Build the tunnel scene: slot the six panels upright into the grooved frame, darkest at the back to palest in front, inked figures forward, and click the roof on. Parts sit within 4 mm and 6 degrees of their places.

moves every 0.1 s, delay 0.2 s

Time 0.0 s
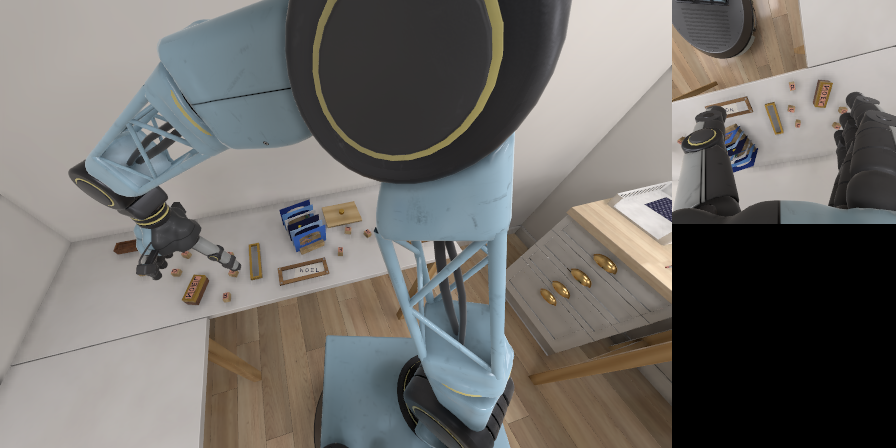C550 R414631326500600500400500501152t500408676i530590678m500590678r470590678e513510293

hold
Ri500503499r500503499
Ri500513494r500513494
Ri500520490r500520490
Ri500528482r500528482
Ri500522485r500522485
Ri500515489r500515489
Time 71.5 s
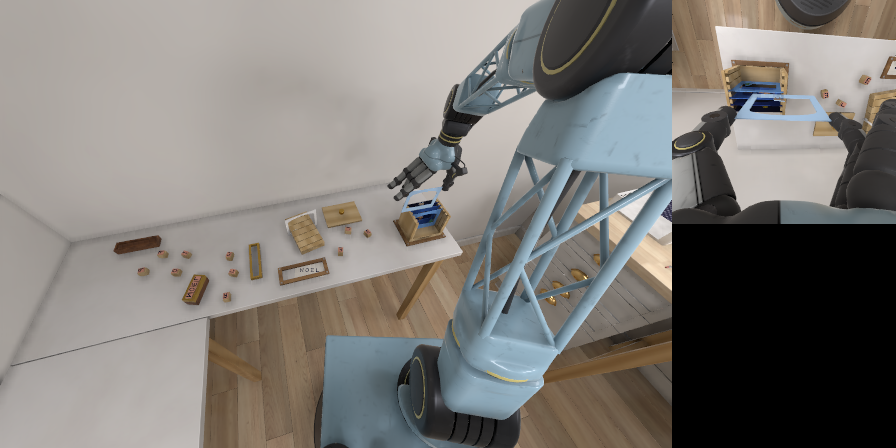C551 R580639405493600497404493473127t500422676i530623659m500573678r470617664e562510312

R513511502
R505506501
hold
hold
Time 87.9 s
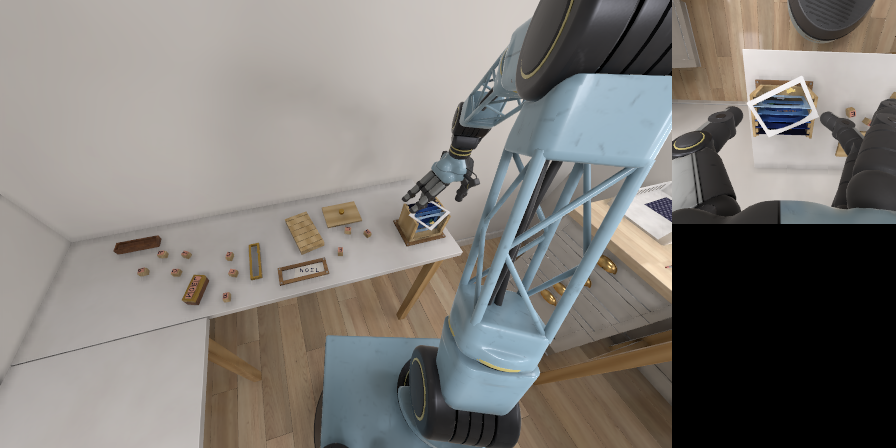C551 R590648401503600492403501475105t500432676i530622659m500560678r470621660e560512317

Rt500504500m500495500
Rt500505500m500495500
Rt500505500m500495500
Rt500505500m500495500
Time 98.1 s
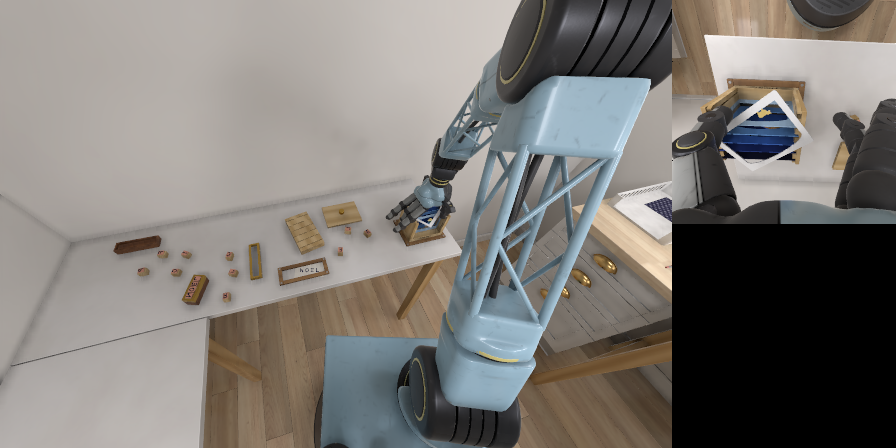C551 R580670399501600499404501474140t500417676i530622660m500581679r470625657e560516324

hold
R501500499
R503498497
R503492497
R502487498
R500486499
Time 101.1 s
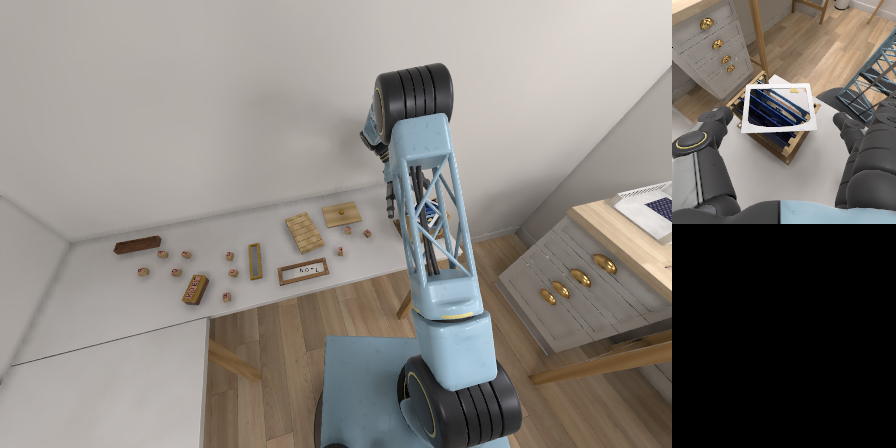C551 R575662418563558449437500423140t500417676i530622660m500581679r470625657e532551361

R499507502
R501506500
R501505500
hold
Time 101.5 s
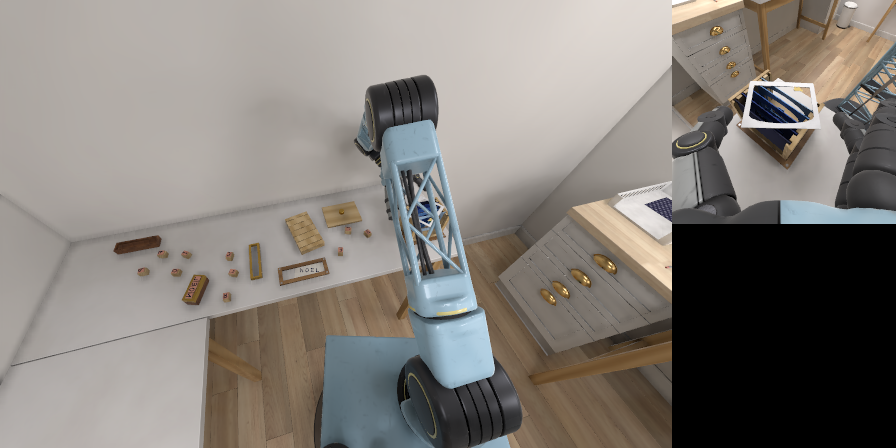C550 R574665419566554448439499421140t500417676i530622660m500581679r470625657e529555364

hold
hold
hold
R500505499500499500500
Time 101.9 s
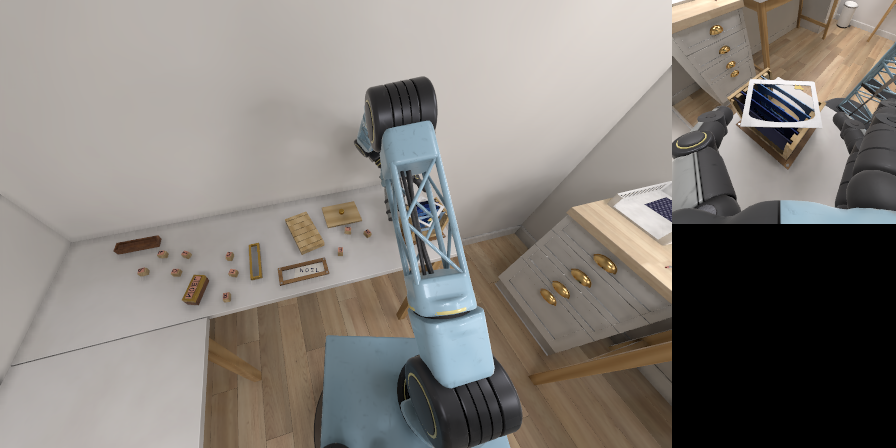C550 R574665419566554448439499421140t500417676i530622660m500581679r470625657e529556364

R501510499t500501500i500503497
R500513499i500504496
R500512500t500502500i500503497m500499500
R500510500t500501500i500503497r500499501
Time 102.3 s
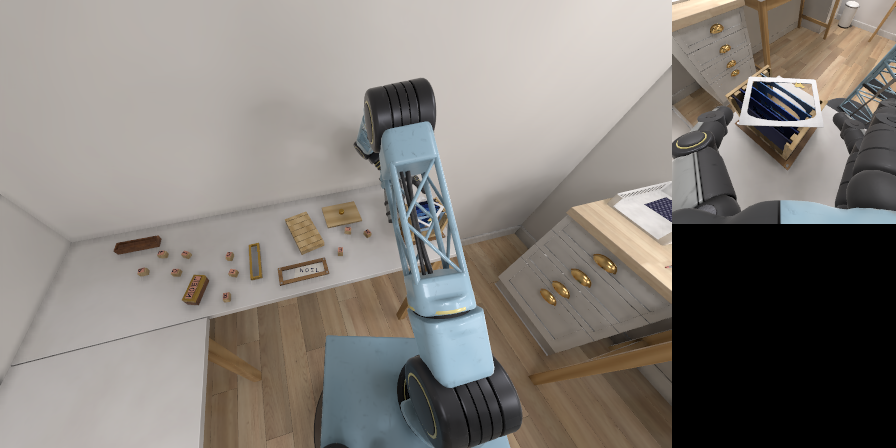C551 R575669419567554449440499420139t500418676i530622660m500581679r470625657e529557365

R500507500i500502498r500498502
R500504500t500499500i500503497m500501500r500501500
Rt500501500i500503497m500499500r500499501
Rt500501500i500503498r500498501
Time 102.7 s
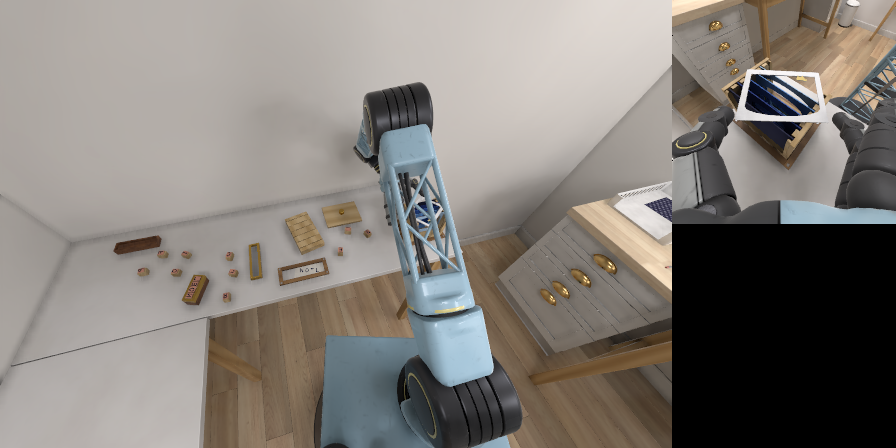C551 R575672419567554449440499420138t500419676i530620661m500580679r470624658e529559366

Rt500501500m500499500r500498502
R501500500i500505496r500503498
Ri500502498r500504496
R501500501i500499500r500502498
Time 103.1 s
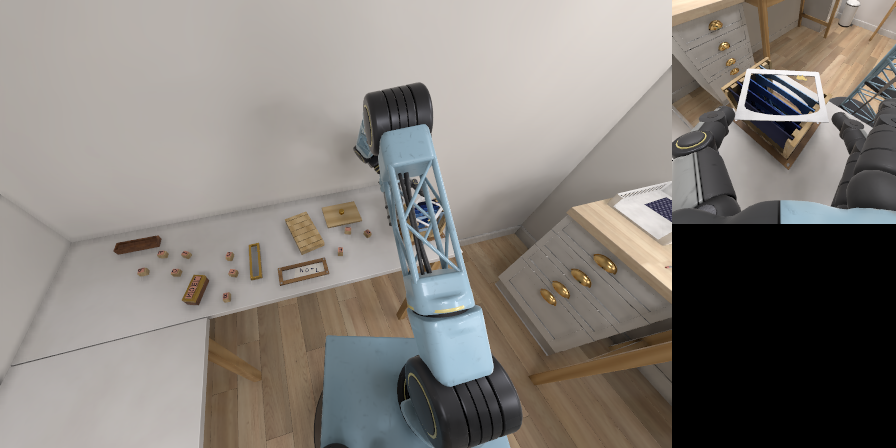C551 R575672419567554449440499420136t500419676i530623659m500579679r470621660e529559366

Rt500502500i500501499m500498500r500502498
Rt500504500i500503497m500496500r500504496
hold
Rt500500499m500501500r500504496
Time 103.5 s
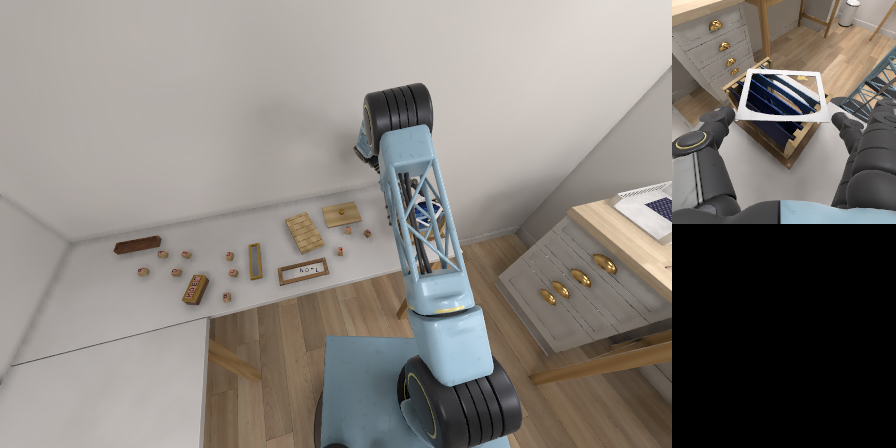C551 R575672419567554449440499420132t500421676i530621660m500577679r470620661e529559366

Rt500499500i500503497m500501500r500503497
Ri500502498
Rm500499500r500503498
Rt500502500i500505496m500500499r500505495
Rt500505500m500497500
Rm500496500
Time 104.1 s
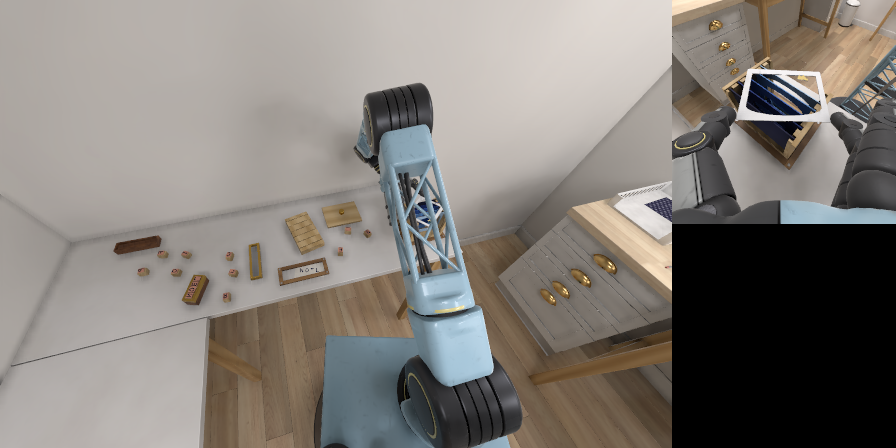C551 R575672419567554449440499420131t500422676i530619662m500576679r470621660e529559366

Rm500495500
Rt500498500i500502498m500499500r500500501
Ri500501499r500498502
Ri500500499r500497503
Rt500501500i500500499m500498500
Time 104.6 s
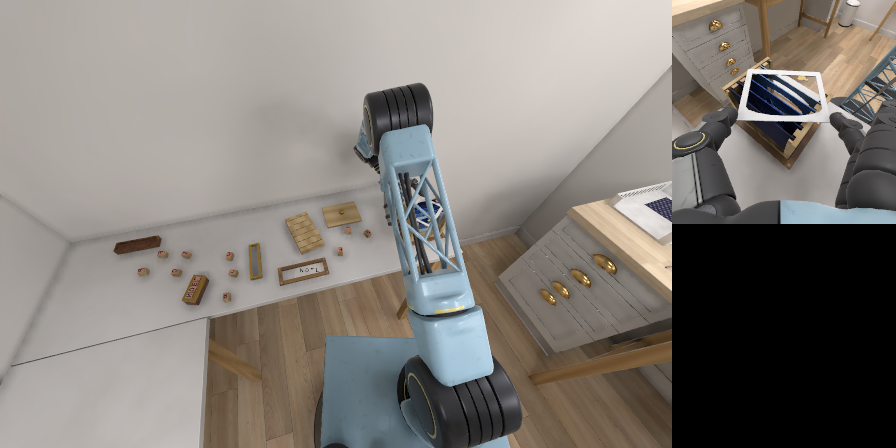C551 R575672419567554449440499420128t500423676i530622659m500575678r470624657e529559366

Rt500502500r500498502
hold
R500499500
R500498500i500505496m500498501
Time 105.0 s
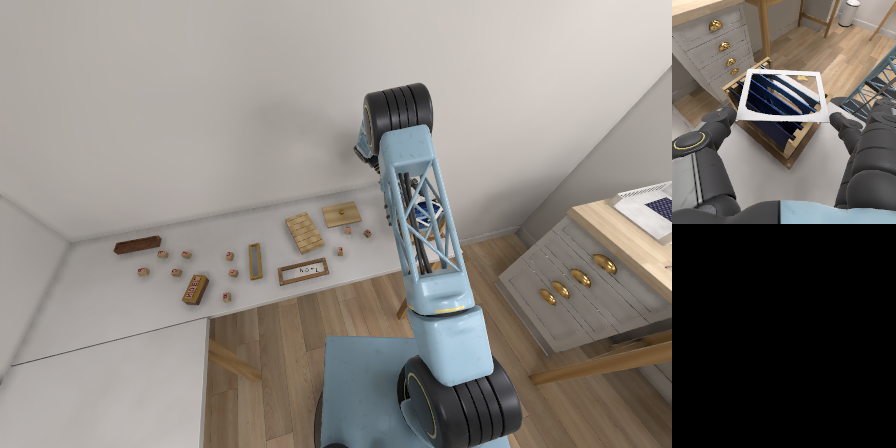C551 R575672419567554449440499420128t500423676i530617663m500574678r470622660e529559366

R500496500
R501494500
R501492500
R500491500
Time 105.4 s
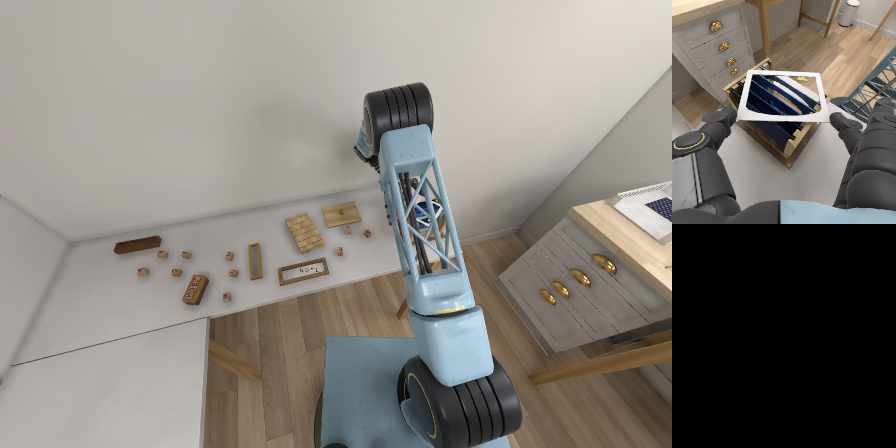C551 R575671419567554449440499420128t500423676i530620661m500575678r470621660e529558366

R500489499
R500488500e496493494
R500488500e497494495
R500489500
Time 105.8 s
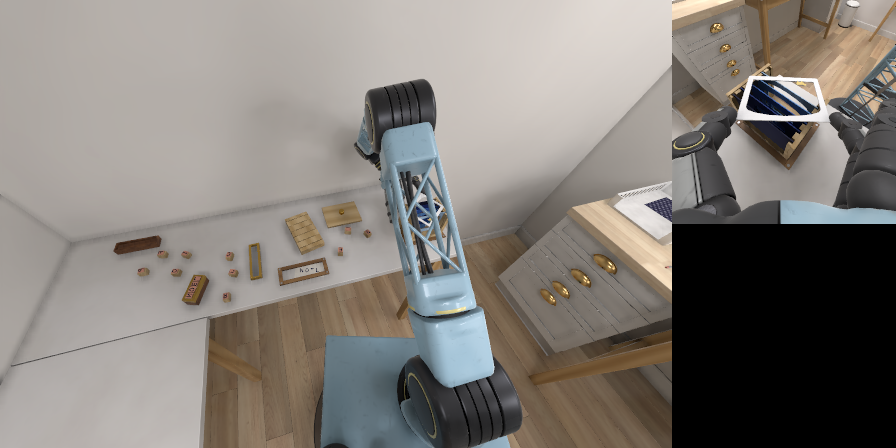C551 R575667419567554449440499420127t500423676i530622660m500574678r470621660e529556364

R500494500
hold
hold
R500500500
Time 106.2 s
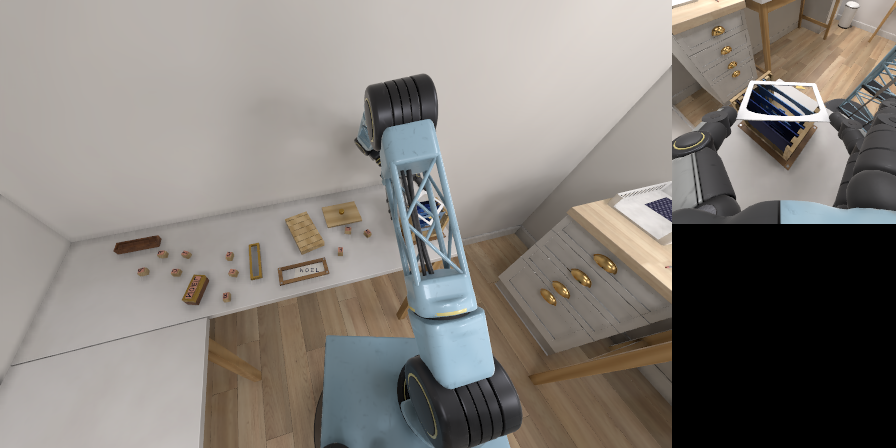C550 R575663419567554449440499420127t500423676i530622660m500574678r470621660e529554363

hold
R500497500
R500495500
R500492500
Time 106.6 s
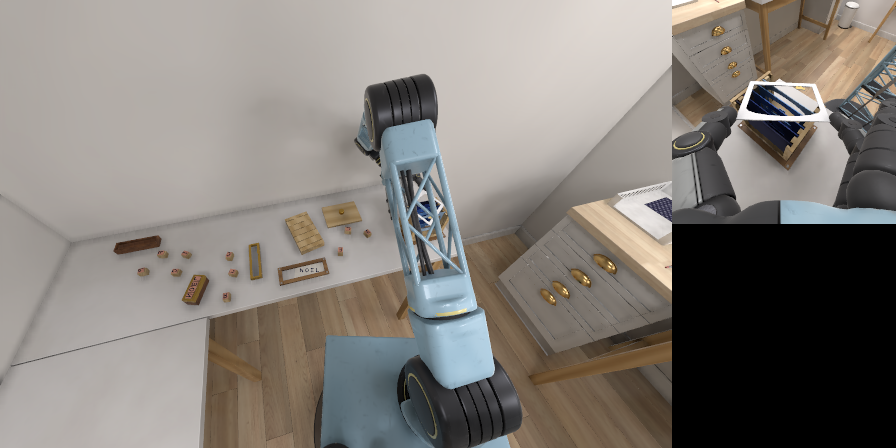C551 R575663419567554449440499420127t500423676i530622660m500574678r470621660e529554363

R500491500
R500489500
R500487500501500500500
R500485499502501501500
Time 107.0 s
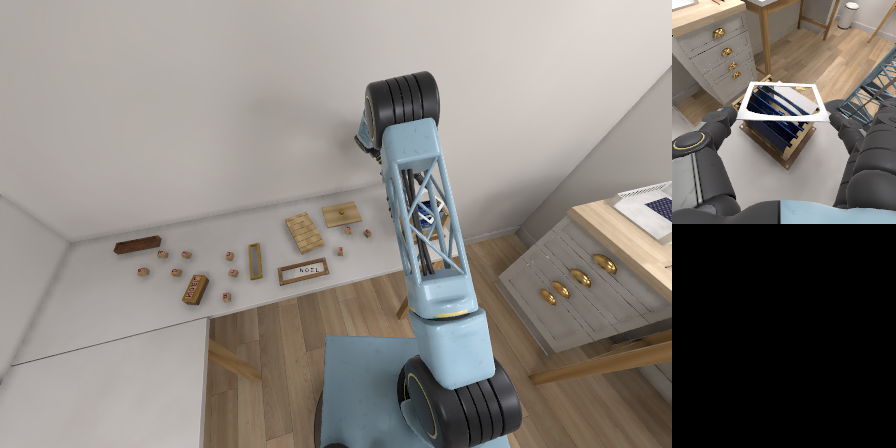C551 R575660419567554449440499420127t500423676i530622660m500574678r470621660e529552362

R501484499504503503500
R501483500507505505500
R502482500509506507500
R503482498510507508500
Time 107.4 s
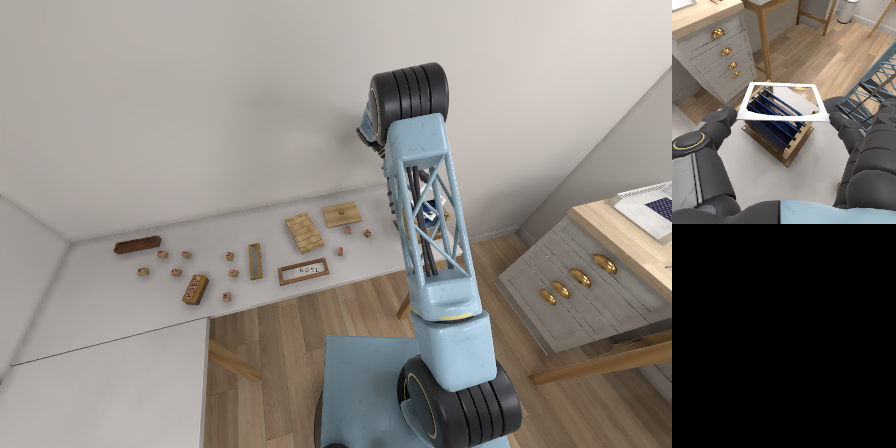C551 R575653419563560450437502423127t500423676i530622660m500574678r470621660e532547358

R504483497511507509500
R505484496512508509500
R505486496513508510500
R506487495513509510500
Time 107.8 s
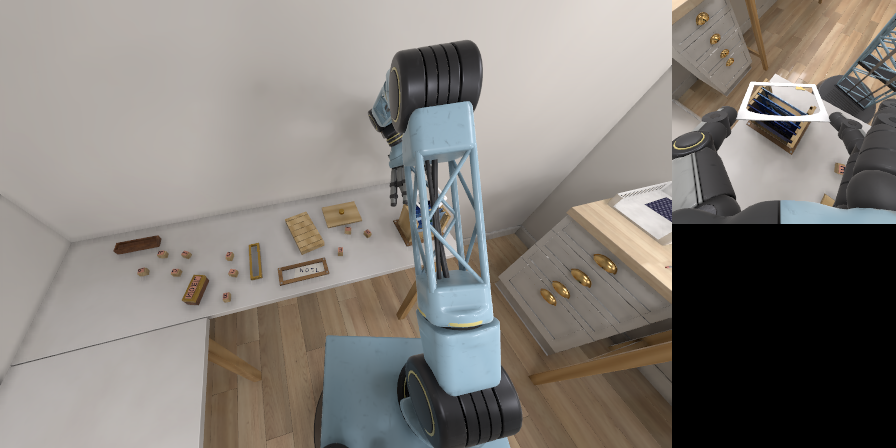C551 R576647418550574454429505430127t500423676i530622660m500574678r470621660e539536350

R508489493513509511500
R509490491514509511500
R509492491515509512500
R510493490514510512500
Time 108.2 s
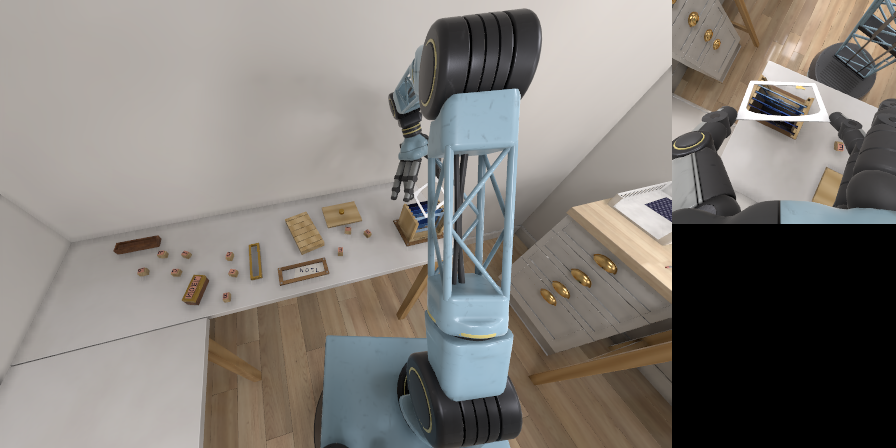C551 R578643416533587464420506440127t500423676i530622660m500574678r470621660e547526339

R512495489514510511500
R513497488514509511500
R512497486514509511500
R513498486514509511500
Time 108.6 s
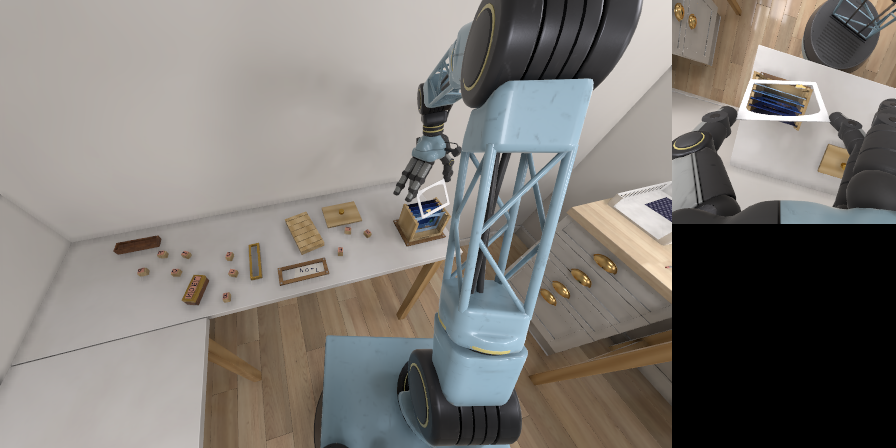C551 R582641412515597479412503453127t500423676i530622660m500574678r470621660e555517327

R514500486513509510500
R513501487512508510500
R511501488512507509500
R510501489511507508500
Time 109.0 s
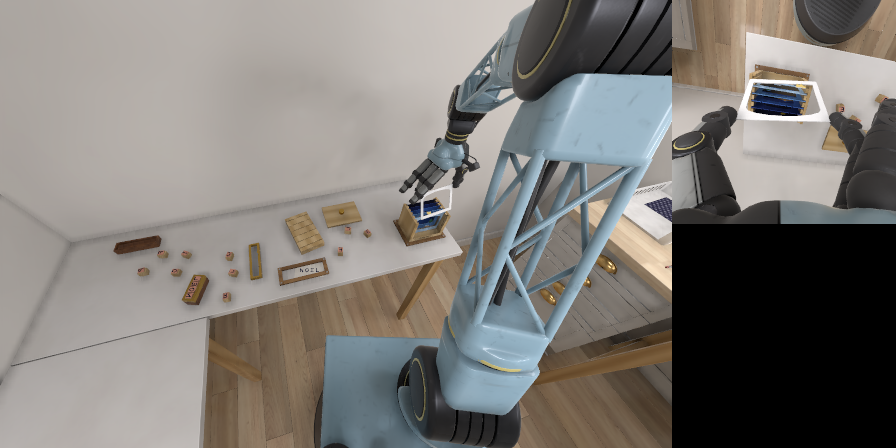C550 R587641407499600496407498464127t500423676i530622660m500574678r470621660e561511315

R509500490510506508500
R508500492508505507500
R507501493506504505500
R504501495
